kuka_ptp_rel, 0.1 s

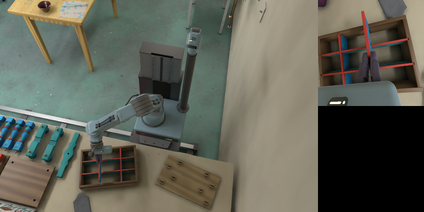R joints -8 32 -60 122 -69 -76 -104, 509 -205 112, 67 22 -71, 32 -95 0, 5. Torso joints 398. Base. Camera 966 218 1554, -52 -10 -85, -22 98 1

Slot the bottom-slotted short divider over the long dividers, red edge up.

PTP_REL {A1 0.20, A2 0.20, A3 0.19, A4 -0.02, A5 0.22, A6 -0.05, A7 -0.18}
GRIP(0.0)
